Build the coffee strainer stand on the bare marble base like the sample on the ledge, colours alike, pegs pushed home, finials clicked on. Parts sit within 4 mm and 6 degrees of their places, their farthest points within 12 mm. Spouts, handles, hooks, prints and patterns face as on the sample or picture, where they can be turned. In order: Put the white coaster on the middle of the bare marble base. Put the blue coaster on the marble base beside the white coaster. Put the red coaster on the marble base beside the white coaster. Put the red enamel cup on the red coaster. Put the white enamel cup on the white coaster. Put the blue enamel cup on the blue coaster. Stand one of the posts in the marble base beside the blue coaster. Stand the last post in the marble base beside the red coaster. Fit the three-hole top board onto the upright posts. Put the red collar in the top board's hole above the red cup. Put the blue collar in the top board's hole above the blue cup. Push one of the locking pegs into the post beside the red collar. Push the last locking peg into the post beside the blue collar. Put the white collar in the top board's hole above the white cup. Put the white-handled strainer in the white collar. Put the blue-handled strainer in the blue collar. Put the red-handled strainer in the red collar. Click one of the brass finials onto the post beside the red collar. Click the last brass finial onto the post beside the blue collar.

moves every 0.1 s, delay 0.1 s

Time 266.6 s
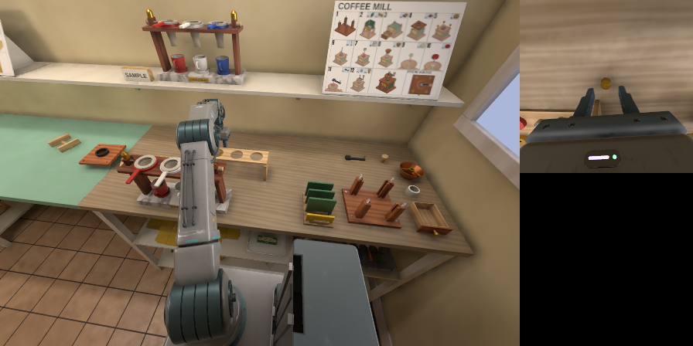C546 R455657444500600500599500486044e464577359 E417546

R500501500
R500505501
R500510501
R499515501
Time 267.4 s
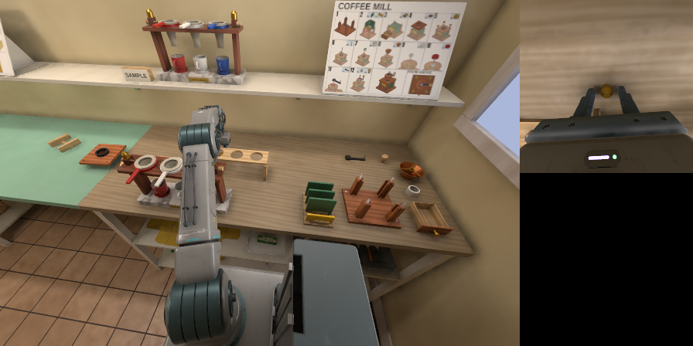C546 R455665445500600500599500486044e463582361 E417546

R500502500
hold
hold
R500499500500500500460
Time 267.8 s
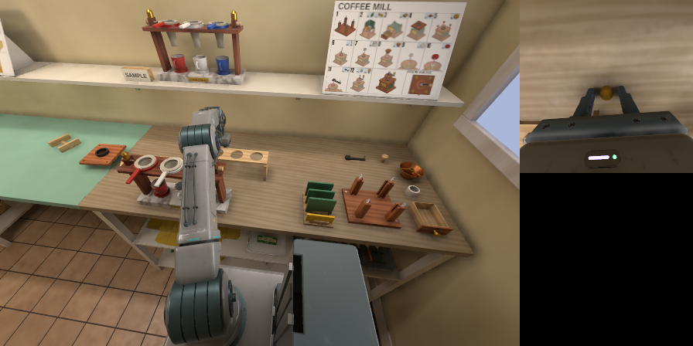C546 R455666445500600500599500486044e463582361 E417546

R500500500500500500460
R500500500500500500471
hold
R500499500
R499491500
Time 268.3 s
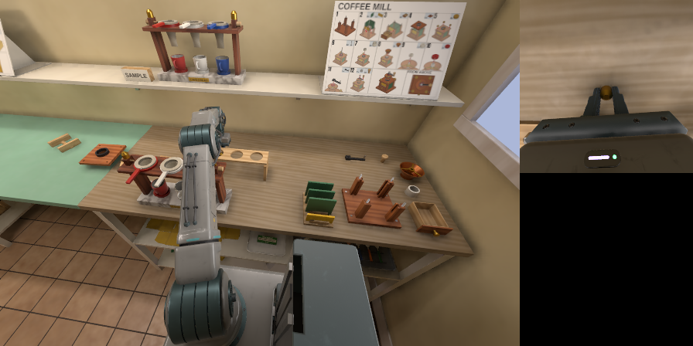C546 R454666445500600500599500486021e463582361 E417546

R495481498
R481474493
R465473489
R454473486
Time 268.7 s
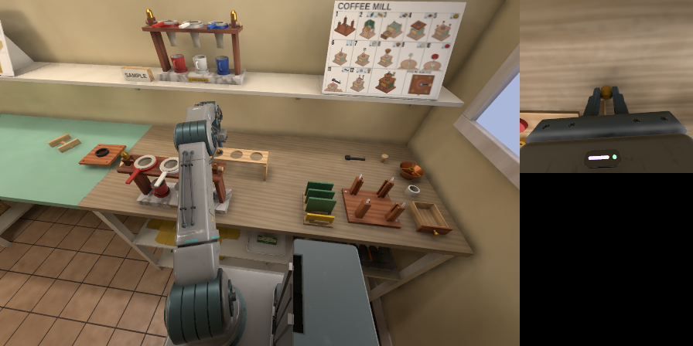C546 R447657442500600500599500486021e459577358 E417546

R455471484
R467466479
R483460475
R505458472
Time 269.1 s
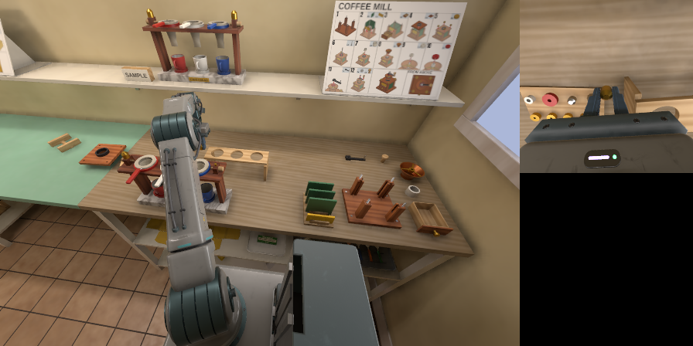C546 R433645435500600500599500486021e453570353 E417546

R521459471500501500500e517455471
R529459470
R529459470
R527459469
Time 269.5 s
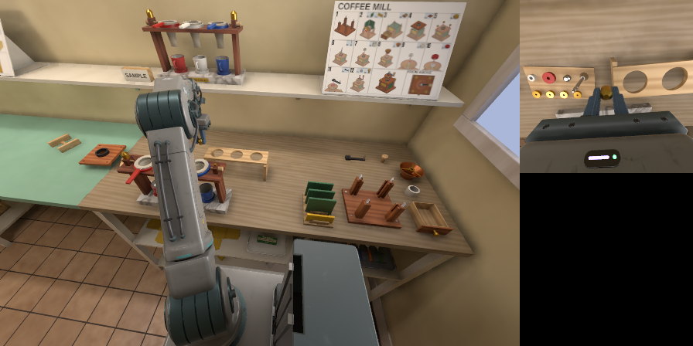C546 R441627423500600501599500485021e458551341 E417546

R526461468
R523465462
R519472455
R518479451
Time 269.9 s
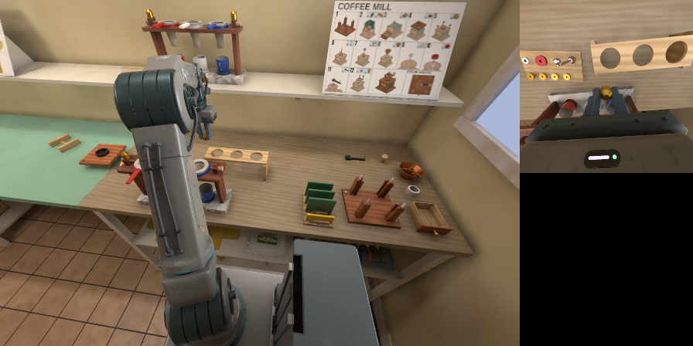C546 R451612408500600501599500486021e464536325 E417546

R520485449
R521487448
R521488448
R520489451
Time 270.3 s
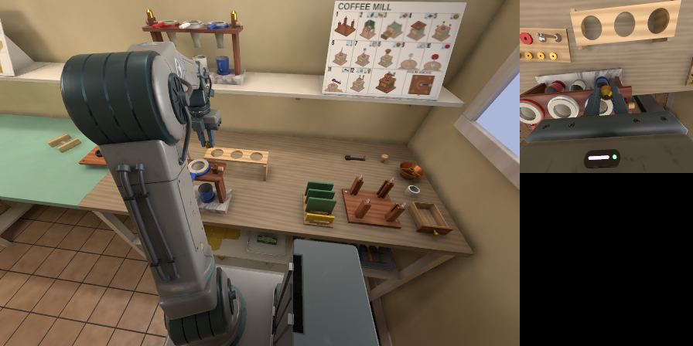C546 R460606386500600501599500486021e469525304 E417546

R519491456
R513501471
R505510487
R501510498499500500500
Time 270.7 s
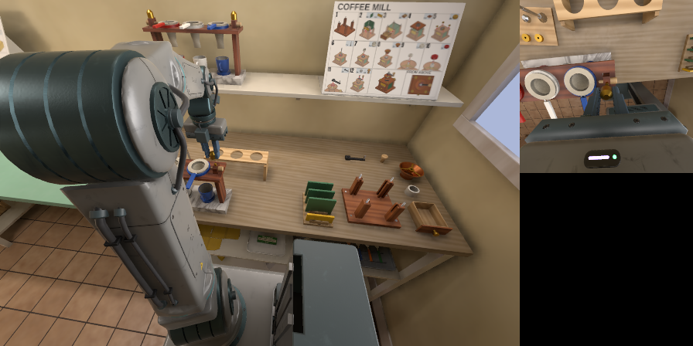C546 R466604371501600501599500486021e473521287 E417546

R500504500
hold
hold
R500506502500500501500
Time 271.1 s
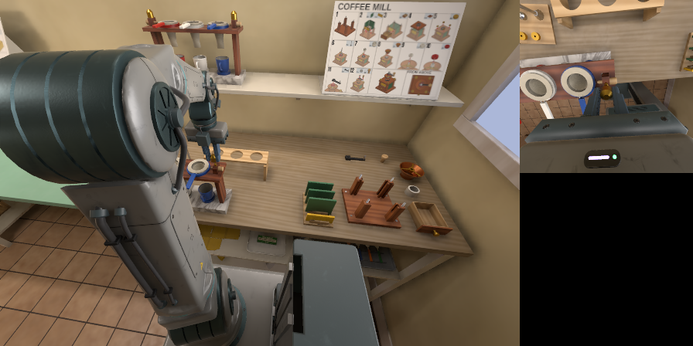C546 R467606370500600500599500486021e473521287 E417546

R500512502
R500513502
R500510501
R500510500
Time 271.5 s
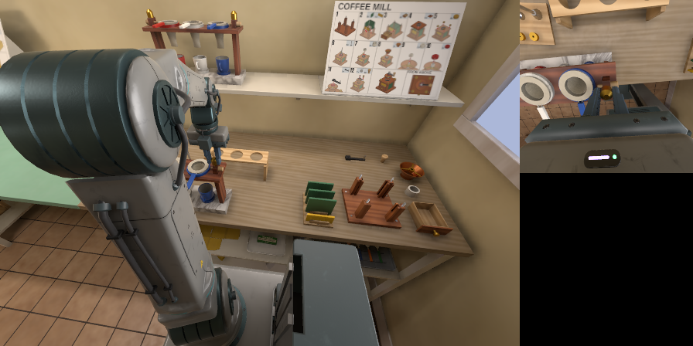C546 R466610371500600500599500486021e473521288 E417546

R500511500
R500511500
R500511500
hold
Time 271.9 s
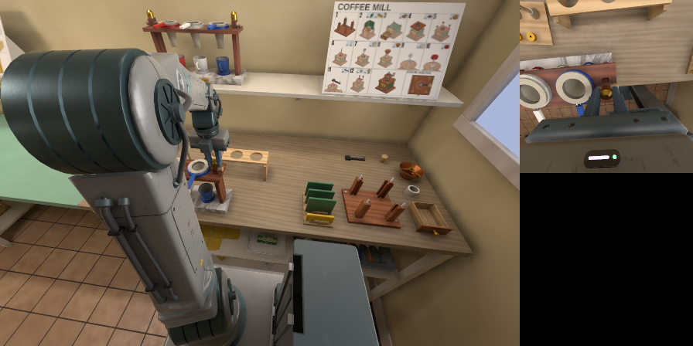C546 R466613371500600501599500486021e473521290 E417546

R500511500
hold
hold
R500506500
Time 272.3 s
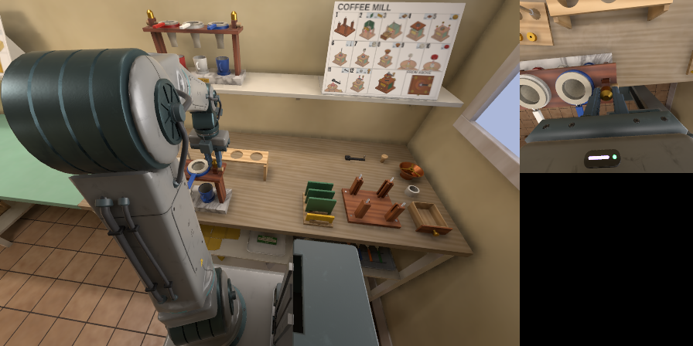C546 R466613371499600501599501486021e473521290 E417546

R500503500
R500501500
R500498500
hold
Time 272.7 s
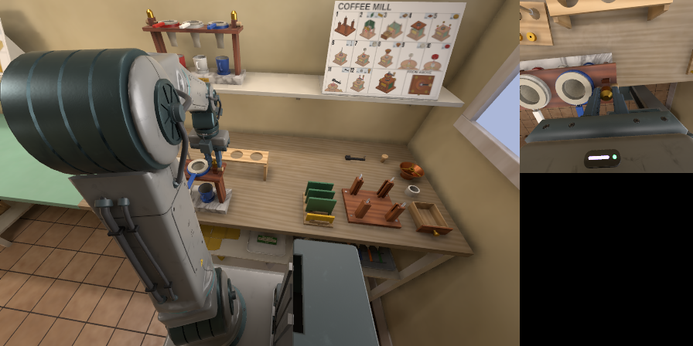C546 R466613371500600500599500486021e473521290 E417546

hold
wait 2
R500498500500500500513
hold
hold
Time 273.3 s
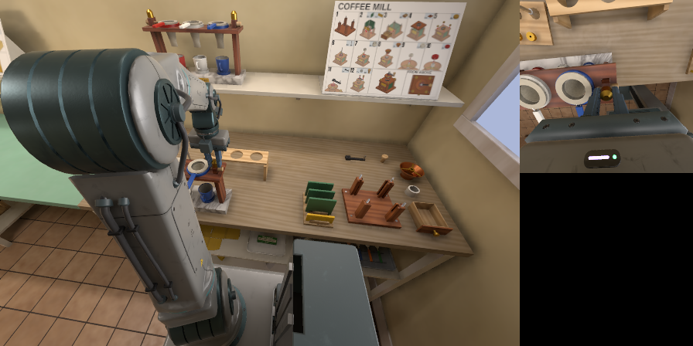C546 R466613371500600500599500486034e473521289 E417546

hold
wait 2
R500493500
R500484500
R499472500
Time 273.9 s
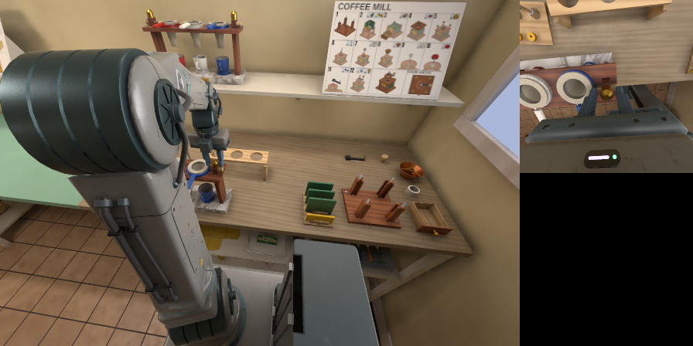C546 R466611371500600500599500486034e473521288 E417546

R495463500500500500526
R485459502
R475461504
R469469505
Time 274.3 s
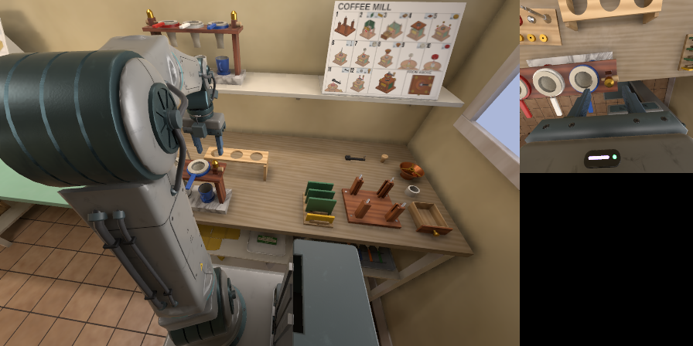C546 R464597371500600500599500486060e473521286 E417546

R468477505
R474485503
R483490502
R492495501
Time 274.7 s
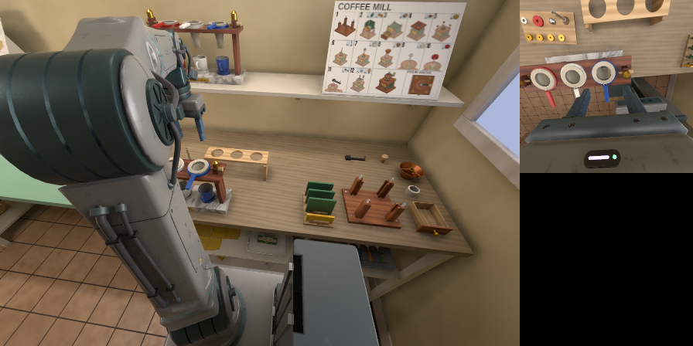C546 R451586373500600500599500486060e471521288 E417546

hold
hold
hold
hold
R500504494502500500500
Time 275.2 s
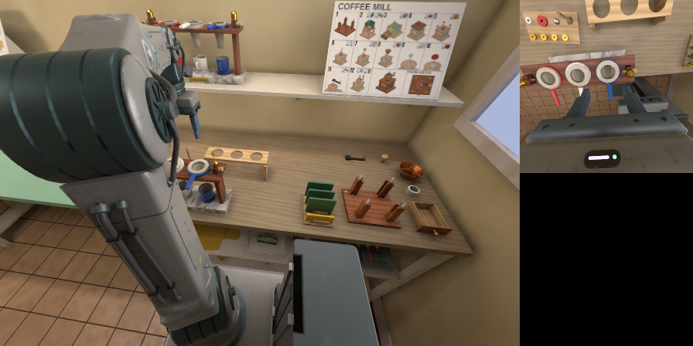C546 R449585373500600500599500486060e471521288 E417546

R499509487505500499500
R499514477509499499500
R499519471512499499472
R499526468513499498500
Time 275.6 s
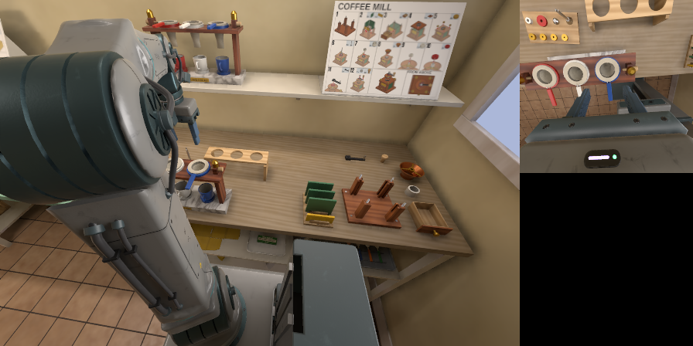C546 R449590366501600509599501486060e475520275 E417546

R499532471512499498500e509501459
R499536483509499499500
R500536495505499499500
R500529502502499500500
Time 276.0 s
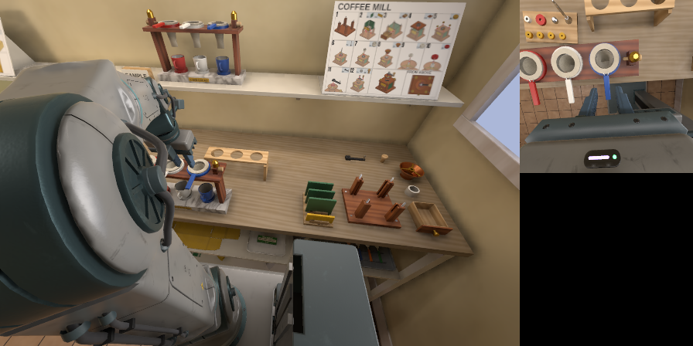C546 R449602357503597524599500487032e477520265 E417546

R500519503
R501509501
hold
hold
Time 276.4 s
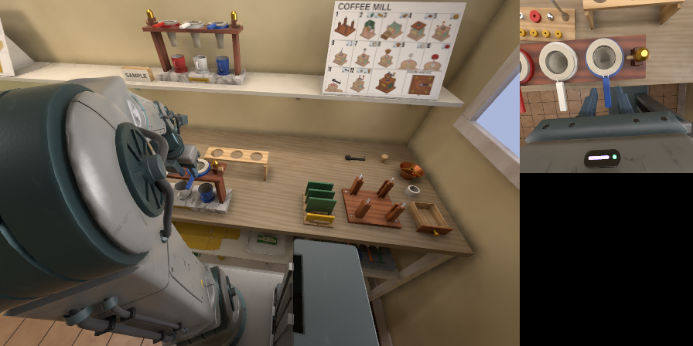C546 R449611358503597526599501488032e476520267 E417546

hold
R500507502
R500514504
R500516505500500499500
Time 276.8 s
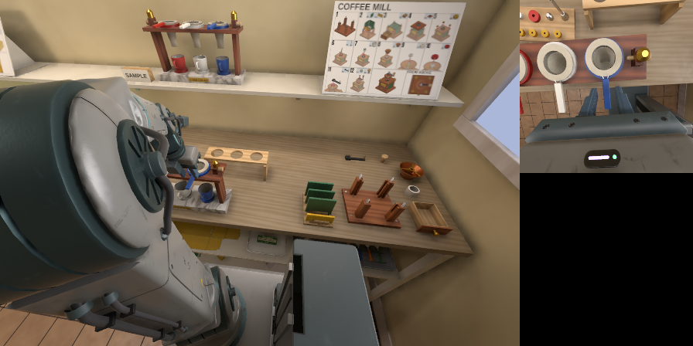C546 R449613358502597526599501488032e476520268 E417546

R500514505
R500508502
hold
hold
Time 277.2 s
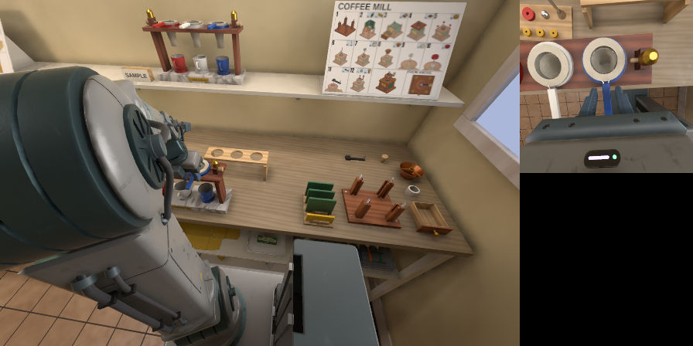C546 R449618360503597526599500488032e475520272 E417546

R500500500500500500478
hold
hold
hold
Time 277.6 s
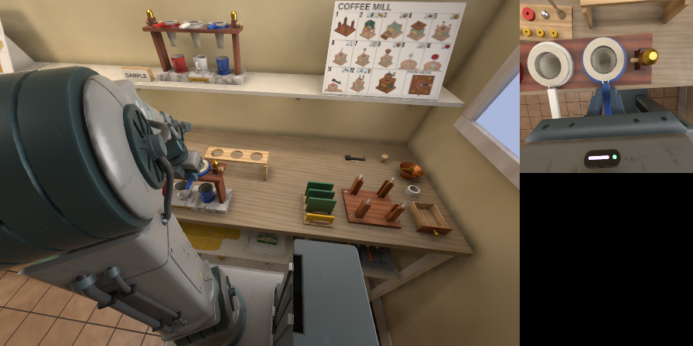C546 R449618360503596526599500488013e475520272 E417546

hold
R500498499500501500497
R500498498500502500497
hold
R500502499500501500500
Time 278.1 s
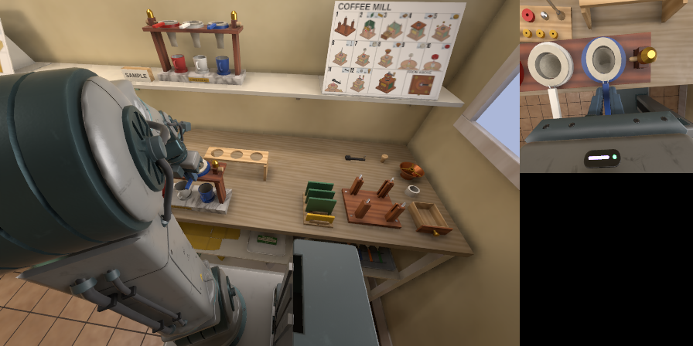C546 R449617359504596526599500487011e475520271 E417546

hold
hold
hold
R500500500500500500518
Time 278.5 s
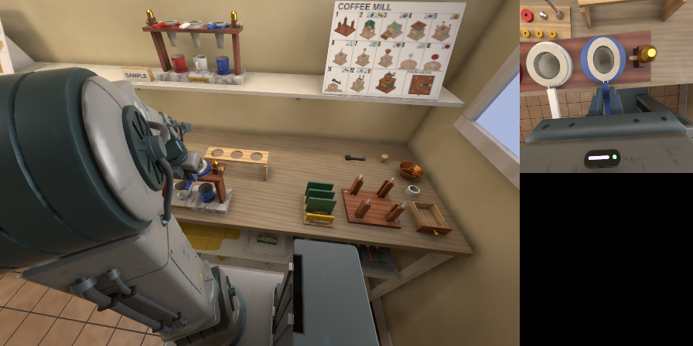C546 R449618359504596526599500486010e475520272 E417546

hold
hold
hold
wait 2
R499493498
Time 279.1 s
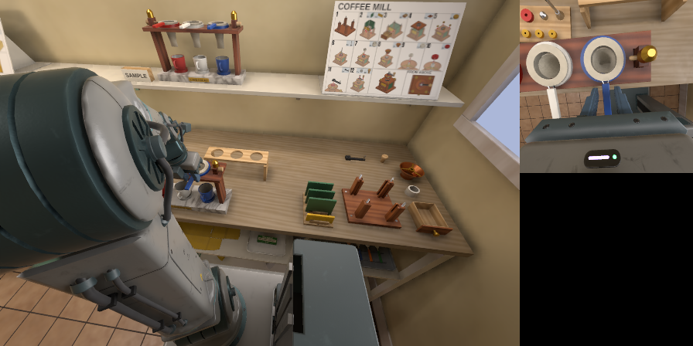C546 R449618359504596526599500486028e475520272 E417546

R499485495
R499475491
R498467487500500500532
R497462482
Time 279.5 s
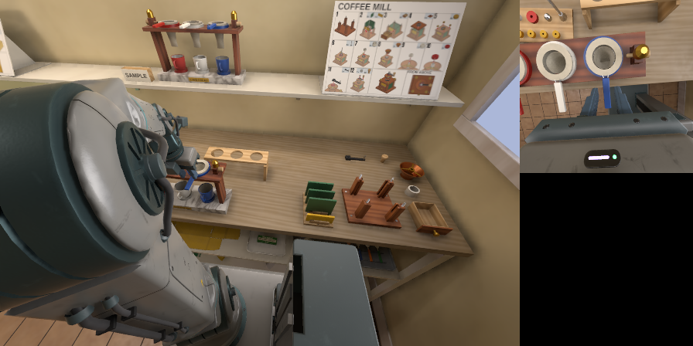C546 R449610356504596526599500486028e476520267 E417546

R497462477
R497467474
R497473475
R497481481
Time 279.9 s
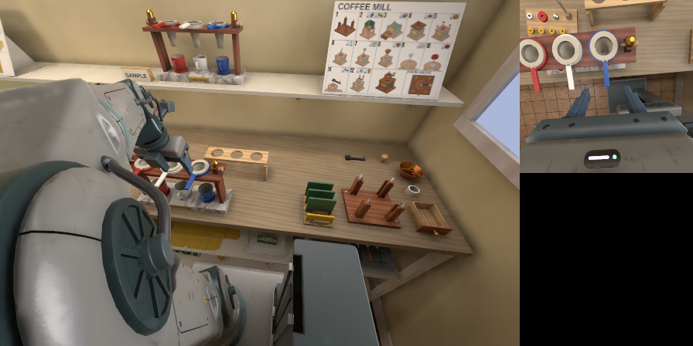C546 R447594345504596526599500486060e482522251 E417546

R498488487
R499494494
hold
hold
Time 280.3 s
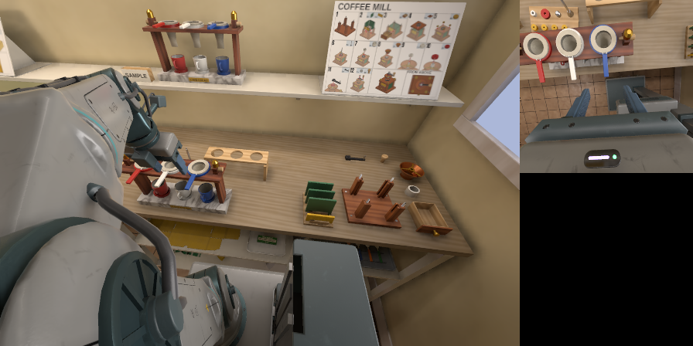C546 R446590342504596526599500486060e483523248 E417546

hold
hold
hold
hold
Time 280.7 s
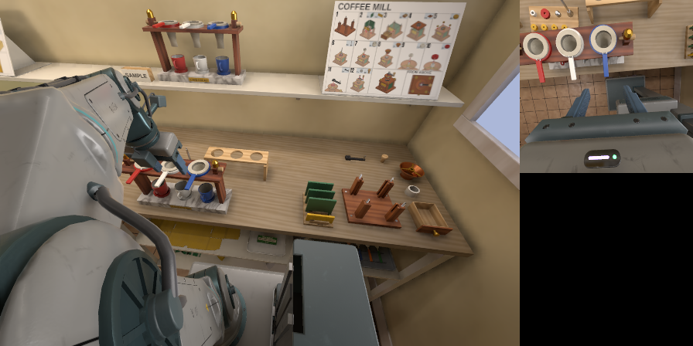C546 R446590342504596526599500486060e483523248 E417546

hold
hold
hold
hold
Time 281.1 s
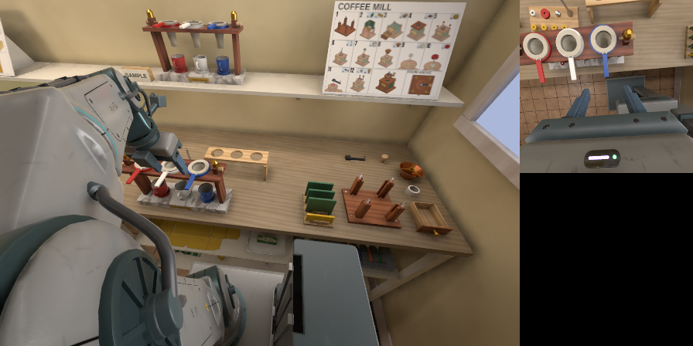C546 R447590342504596526599500486060e483523248 E417546

done
